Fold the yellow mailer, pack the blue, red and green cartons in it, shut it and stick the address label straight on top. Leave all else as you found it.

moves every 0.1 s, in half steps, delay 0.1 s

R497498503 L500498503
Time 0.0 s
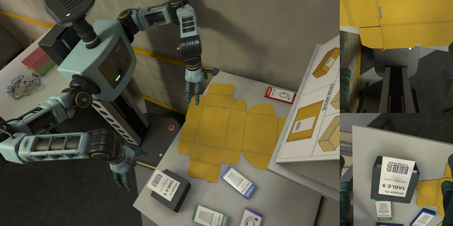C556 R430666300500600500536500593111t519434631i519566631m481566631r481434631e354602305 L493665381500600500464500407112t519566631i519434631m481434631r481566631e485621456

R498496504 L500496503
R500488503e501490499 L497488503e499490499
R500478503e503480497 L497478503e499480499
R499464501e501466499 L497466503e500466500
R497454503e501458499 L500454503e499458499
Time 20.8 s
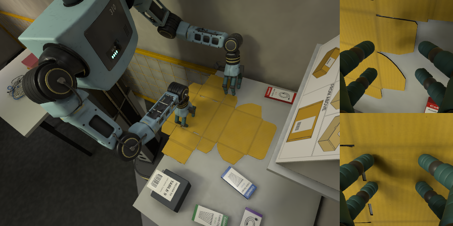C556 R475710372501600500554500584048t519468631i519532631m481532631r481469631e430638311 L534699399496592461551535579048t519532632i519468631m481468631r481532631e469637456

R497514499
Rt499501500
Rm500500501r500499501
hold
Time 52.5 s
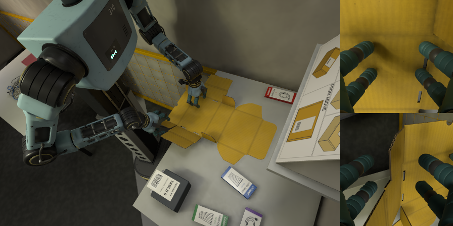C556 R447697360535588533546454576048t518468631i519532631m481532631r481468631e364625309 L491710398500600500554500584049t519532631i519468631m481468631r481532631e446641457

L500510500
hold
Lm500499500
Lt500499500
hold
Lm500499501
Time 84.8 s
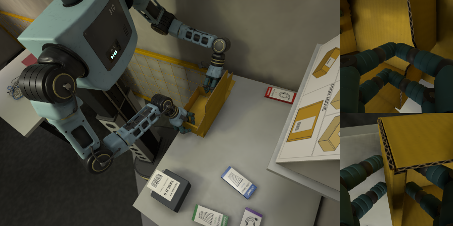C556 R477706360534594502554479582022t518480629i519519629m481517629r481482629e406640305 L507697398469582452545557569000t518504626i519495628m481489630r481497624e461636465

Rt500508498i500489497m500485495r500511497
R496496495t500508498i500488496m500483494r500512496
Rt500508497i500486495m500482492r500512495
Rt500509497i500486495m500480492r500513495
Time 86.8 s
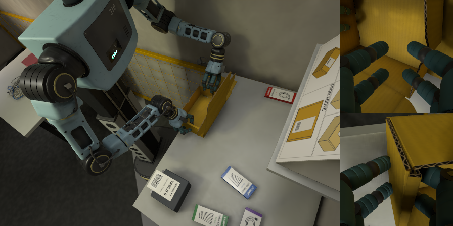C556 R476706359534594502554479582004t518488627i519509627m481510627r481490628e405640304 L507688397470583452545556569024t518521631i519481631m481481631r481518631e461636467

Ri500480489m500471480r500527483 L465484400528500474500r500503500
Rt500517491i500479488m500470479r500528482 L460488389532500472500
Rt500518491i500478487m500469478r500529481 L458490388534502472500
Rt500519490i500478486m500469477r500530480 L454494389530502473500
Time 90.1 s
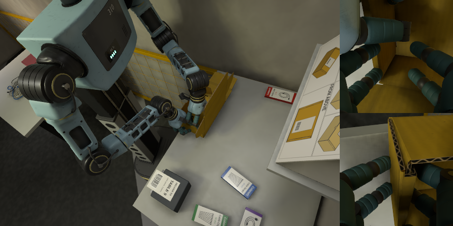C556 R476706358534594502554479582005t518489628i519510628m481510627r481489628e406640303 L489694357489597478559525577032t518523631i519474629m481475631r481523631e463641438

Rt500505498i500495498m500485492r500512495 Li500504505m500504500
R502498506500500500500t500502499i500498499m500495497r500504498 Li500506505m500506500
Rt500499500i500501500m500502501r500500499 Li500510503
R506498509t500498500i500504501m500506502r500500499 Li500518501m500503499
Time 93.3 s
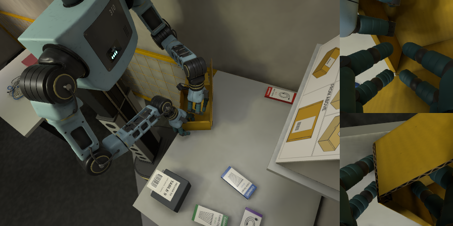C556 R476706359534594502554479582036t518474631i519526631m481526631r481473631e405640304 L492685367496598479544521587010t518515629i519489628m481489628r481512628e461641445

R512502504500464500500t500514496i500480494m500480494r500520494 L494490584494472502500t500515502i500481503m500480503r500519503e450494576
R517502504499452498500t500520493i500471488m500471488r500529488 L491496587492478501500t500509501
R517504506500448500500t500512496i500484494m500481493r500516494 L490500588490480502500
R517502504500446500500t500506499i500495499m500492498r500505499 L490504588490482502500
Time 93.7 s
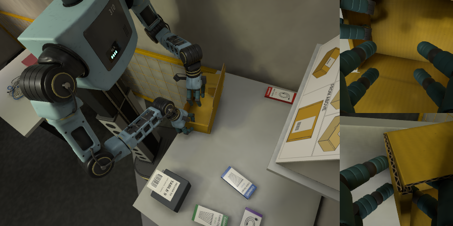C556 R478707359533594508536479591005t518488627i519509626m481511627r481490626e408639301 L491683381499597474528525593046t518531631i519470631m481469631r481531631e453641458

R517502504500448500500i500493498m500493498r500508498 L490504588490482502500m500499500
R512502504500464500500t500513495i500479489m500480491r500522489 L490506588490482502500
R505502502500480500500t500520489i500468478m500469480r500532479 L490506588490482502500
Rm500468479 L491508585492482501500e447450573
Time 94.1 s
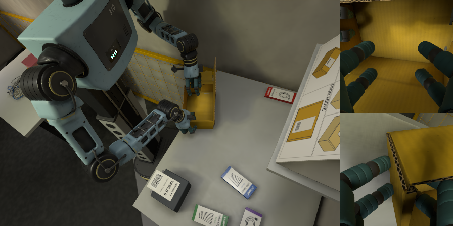C556 R481707360530594517510479597004t518488628i519509627m481511628r481491627e414636297 L489684397501595468517531593048t518532631i519468631m481468631r481532631e444635473

Ri500469478r500530479 L490506579492484501500e449450561
L493504554496488500500e464464540
Rt501519490i500469477 L496502527e482482520
L498500507500498500500
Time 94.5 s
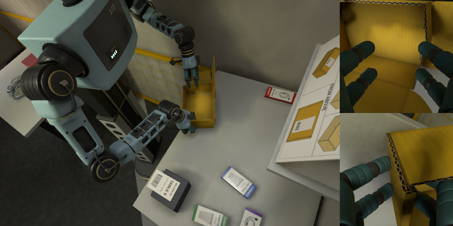C556 R481707360530594517509480598003t518489627i519508627m481510628r481491626e415636296 L488685409503593464509536593048t518532631i519468631m481468631r481532631e436626484

hold
hold
hold
hold
hold
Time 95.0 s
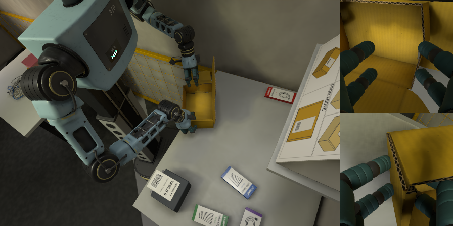C556 R481707360530594517508480598003t519489627i519508627m481510628r481491626e415636296 L488685409503593464508536593048t518532631i519468631m481468631r481532631e435626485

Rt500518491i500469476m500469480r500530478 L497502499
hold
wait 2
R504502483 L513502489
R511502468 L524506480
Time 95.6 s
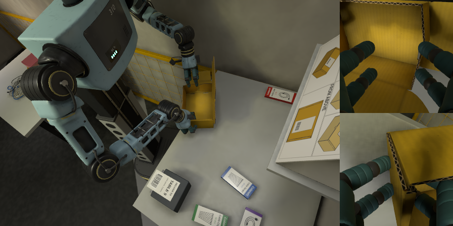C556 R481707361530594517508480598003t518489627i519508627m481510628r481491626e415636296 L488685409503593464508536593048t518532631i519468631m481468631r481532631e435626485

R518502448 L532516477500498500500
R523502437i500468475r500531477 L529526480
R523502428 L516536492
R526502423 L501544504
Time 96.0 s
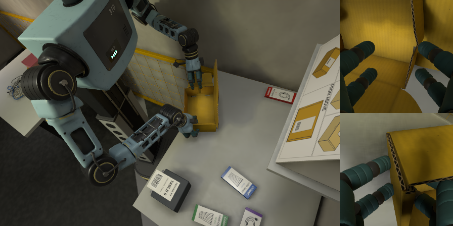C556 R484707354530594517508479598003t518489628i519508627m481511628r481492626e415634292 L493688406503593464508536593048t518532631i519468631m481468631r481532631e439629481

R528502418500500500500 L492548512499498498500
R528502418 L487548516
R528502418500498500500 L486548514
R529502420t500518492i500468474m500470481 L488546513
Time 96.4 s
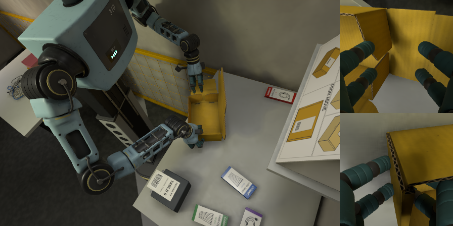C556 R488707341530594517508479598003t518489628i519508627m481511628r481492626e416630286 L493696407504593463507536593048t518532631i519468631m481468631r481532631e438630480

R526502425 L490540513500498500500
R524502430 L492534512
R520502441 L491528510
R515502451t500514494i500474482m500476487r500525484 L492522507
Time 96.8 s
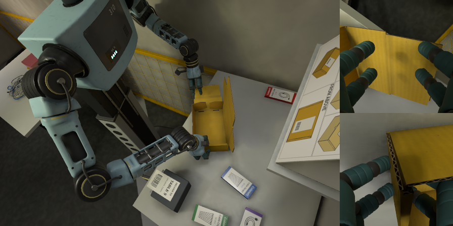C556 R493707328529594518507479598003t518489628i519508627m481511628r481492626e417626281 L491703409504593463506536593048t518532631i519468631m481468631r481532631e436630481

R507502469t500505498i500490495m500491496r500509495 L495514504
Rt500499500i500501500m500501500r500499500
R500502494t500497500i500503500m500503500r500497500
R499502498t500495500i500504500m500504500r500495500
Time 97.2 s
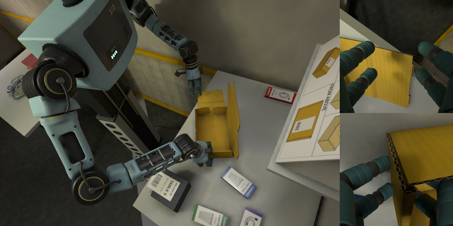C556 R495707322529594518507479598005t518488628i519510627m481512629r481491627e417624279 L491706410504593463506536593048t518532631i519468631m481468631r481532631e436630480

Rt500486502i500514502m500513501r500485503
Ri500516503m500514502r500485504
Ri500513503m500511502
Rt501496501r500493502
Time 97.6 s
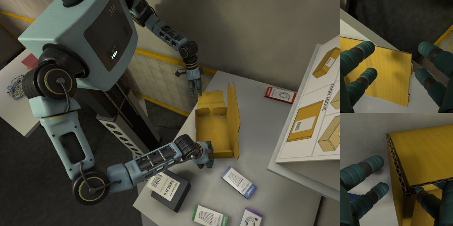C556 R496707321529594518507479598028t518476630i519521629m481522630r481480629e417624279 L491706410504593464506536593048t518532631i519468631m481468631r481532631e436630480

Ri500503501
R501500502499500503500t500495501i500506501m500505501r500494501
R507500508487498511500m500505500
R517498515474498521500m500504500r500495500
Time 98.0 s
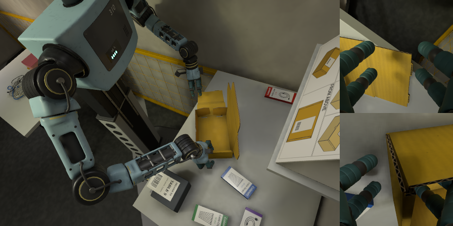C556 R496707321529594517507480598042t519470631i519529631m481529631r481471631e418624279 L491706410504593464506536593048t518532631i519468631m481468631r481532631e436630480

R523496519464498529500 L498500501
R525496520462498530500
R519506516470498523500
R513516510480498514500
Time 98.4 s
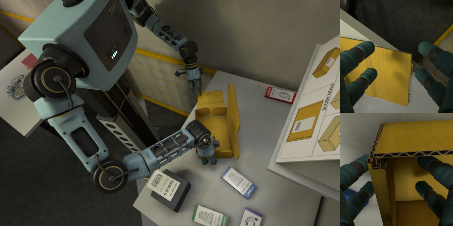C556 R499707324513599499507500600047t518468631i519532631m481532631r481468631e428627286 L491706410504593464506536593048t518532631i519468631m481468631r481532631e436630480

R504522505
R500522500
R496516501
hold
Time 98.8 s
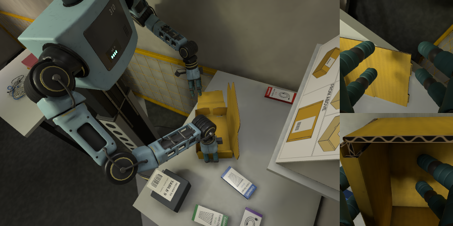C556 R500710325508599493507506600045t518468631i519530630m481532631r481468631e434628292 L490706410505593463506536593048t518532631i519468631m481468631r481532631e436630480

R497514497
Ri500504502
hold
Ri500505502
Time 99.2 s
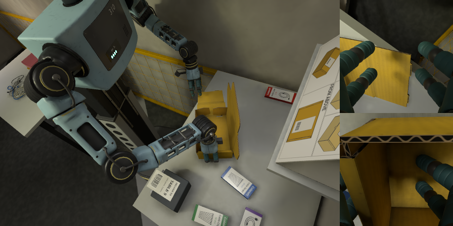C556 R500710325508600494507505600044t518468631i519529630m481532631r481468631e435628292 L490706410504593463506536593048t518532631i519468631m481468631r481532631e436630480

Ri500506503
hold
Ri500507503 L501498497
Ri500507503
Ri500508503
hold
Ri500509503
hold
L499510498
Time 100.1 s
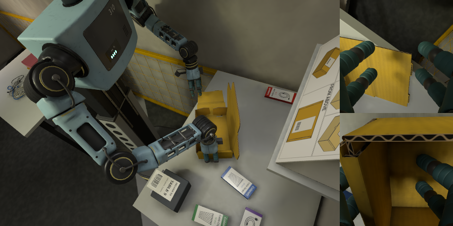C556 R500710325508600495507505600045t518468631i519530631m481532631r481468631e435628292 L491706410504593463506536593048t518532631i519468631m481468631r481532631e436630480

Ri500510502 L497526497502498499500e492510484
L496538495502496499500
Ri500511502 L497538493
L499528487
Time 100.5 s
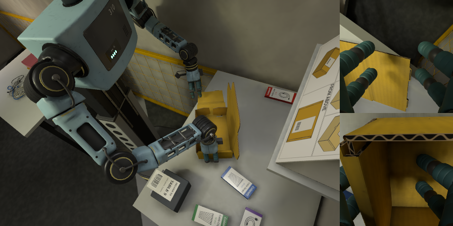C556 R500710325508600495507505600045t518468631i519530631m481532631r481468631e435628292 L490710410505593464505536593048t518532631i519468631m481468631r481532631e435631478

Ri500511502 L499514481
Ri500511502 L498504479
Ri500512502 L498496484
L499486487
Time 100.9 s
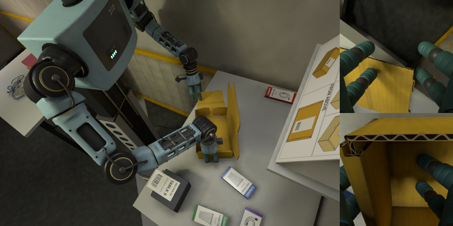C556 R500710325508600495506505600045t518468631i519530631m481532631r481468631e435628292 L490713407505593464504536593048t518532631i519468631m481468631r481532631e435633475

L500472489
Ri500512502 L499456487r500499500
Ri500513502 L500440483
L501424474
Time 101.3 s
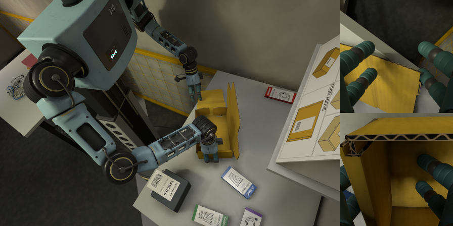C556 R500710325508600495506505600046t518468631i519531631m481532631r481468631e435628292 L490709405505593464504535593048t518532631i519468631m481468631r481534631e435633475

L500410461r500497500
Ri500514502 L498404447e507514480
L496402431r500496500e512524461
L496408413
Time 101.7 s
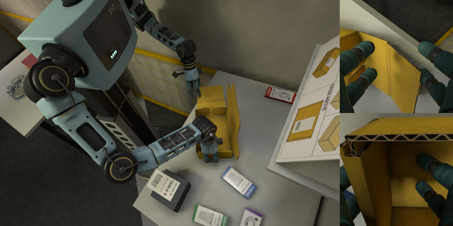C556 R500710325508600494506505600046t518468631i519531631m481532631r481468631e435628292 L489695400506593464504535593048t518532631i519468631m481468631r481534631e436633475

L495418401r500496500
Ri500515501 L496436392
L496452387
L496470392
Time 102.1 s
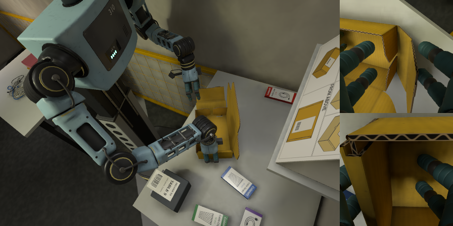C556 R500710325508600494506505600046t518468631i519531631m481532631r481468631e435628292 L489680384506593465504535593048t518532631i519468631m481468631r481532631e440639464

L495484401
L496496424
Ri500514502 L497500454
L500500500r500498499e495500498
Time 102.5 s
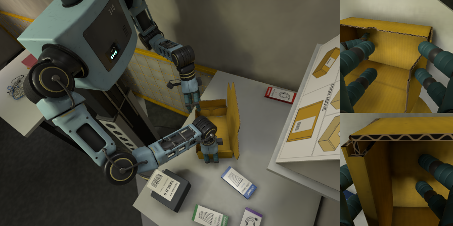C556 R500710325508600495506505600047t518468631i519532631m481532631r481468631e434628292 L488676367505594465504535594048t518532631i519468631m481468631r481532631e446643449

L503500551e481494540
L504506593
L506518614
L505532616
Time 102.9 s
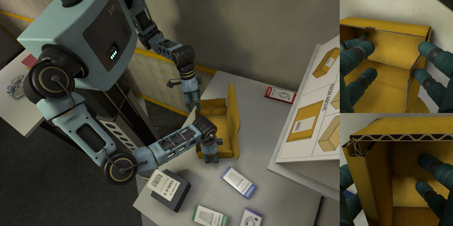C556 R500710325508600495506505600047t518468631i519532631m481532631r481468631e435628292 L488677371505593464504536593048t518532631i519468631m481468631r481530631e444642453

L505546610
R496514501 L519542598498500501500r500501501e478466575
L544524584494500500500r500502501
L568502579489500500500
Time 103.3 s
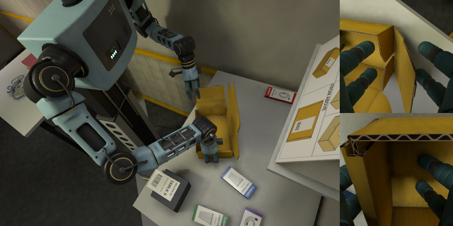C556 R500710325508600495506505600047t518468631i519532631m481532631r481468631e435628292 L489683391505593463504536593048t518532631i519468631m481468631r481530631e439637470

L578494579487500501500r500501500
L569500589483500500500e508470548
Ri500515502 L547516598478500500500e485464549
L523534590478500500500
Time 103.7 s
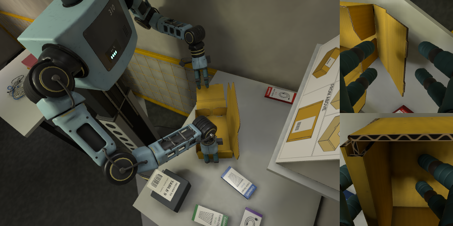C556 R500710325508600494506505600047t518468631i519532631m481532631r481468631e434628292 L501683404504590456504543590048t518532631i519468631m481468631r481532631e441632478

L507552562483498500500
L501550530489498500500
L499534509
Ri500516502
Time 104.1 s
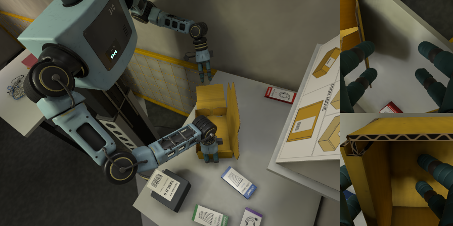C556 R500710325508600494506505600046t518468631i519531631m481532631r481468631e434628292 L504690417504584446504554584048t518532631i519468631m481468631r481532631e437628483

hold
hold
hold
Ri500516501 L499520498
L500540494498500501500
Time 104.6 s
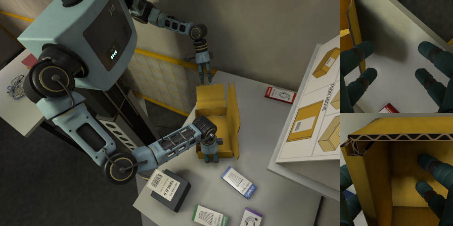C556 R500710325508600494506505600046t518468631i519531631m481532631r481468631e434628292 L504692417505584446504554584048t518532631i519468631m481468631r481532631e437628483

L498548490
Ri500517501 L499538486
L499520481
L499504481
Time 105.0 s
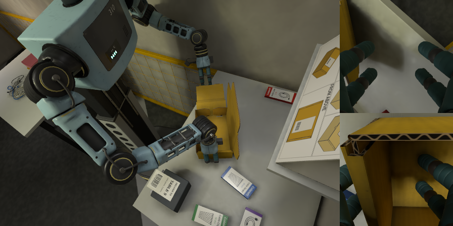C556 R500710325508600494506505600047t518468631i519532631m481532631r481468631e434628292 L504699415504583445504555584048t518532631i519468631m481468631r481532631e438630480

L499480475
L499460464
L497444449
L498438434e509514479
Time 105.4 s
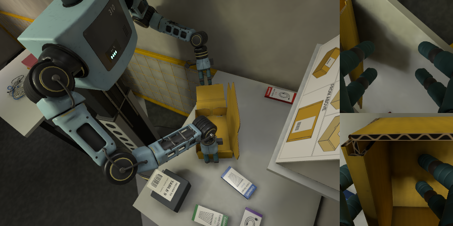C556 R500710325508600494506505600047t518468631i519532631m481532631r481468631e434628292 L504697411504584445504555584048t518532631i519468631m481468631r481532631e438631479

L496442420e512522465
L496452409e518530452
L495470399
L496486396
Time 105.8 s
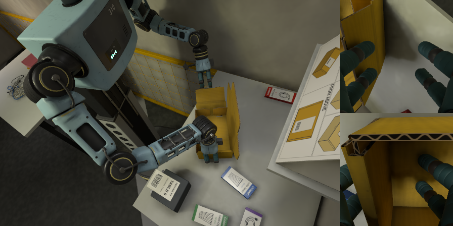C556 R500710325508600494506505600047t518468631i519532631m481532631r481468631e435628292 L503687398505584445504554584048t518532631i519468631m481468631r481532631e440634474

L496498409504500500500
L497504426511500500500
L495514439
L496524446i500499500
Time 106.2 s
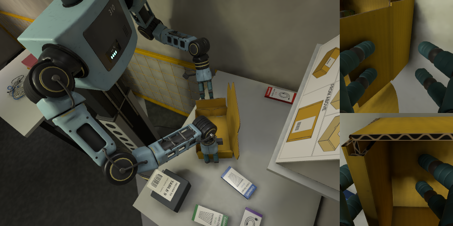C556 R500710325508600494506505600047t518468631i519532631m481532631r481468631e434628292 L503686382504585448504552585047t518532631i519469631m481468631r481532631e445640463

L497536449
L498542456502500499500i500497501
L498542467511498496500
L498536477518496491500t500499500i500499501m500502500r500498500
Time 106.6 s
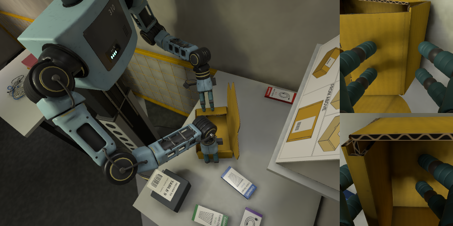C556 R500710325508600494506505600047t518468631i519532631m481532631r481468631e434628292 L502691373504586450504550586046t518532631i519470631m481468631r481532631e447642456

L497534486523494487500i500499500m500501500r500499500
L496534495524494484500
L497534499523494482500t500494499i500510499m500509499r500491499
L496534501523494482500i500509499
